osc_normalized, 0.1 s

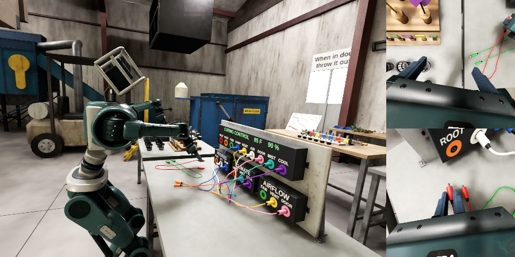R 573 87 57, 57 -18 -81, -31 -95 -1, 13. L 396 386 223, 36 -9 -93, -25 -97 0, 110. Base. Camera 77 -1038 469, 35 92 -16, 94 -35 5

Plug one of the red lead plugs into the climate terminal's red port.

[-0.061, -0.118, 0.079, 0.002, -0.003, 0.038, 1.00, 0.000, 0.000, 0.000, 0.000, 0.000, 0.000, -1.00, 0.000, 0.000, 0.000]
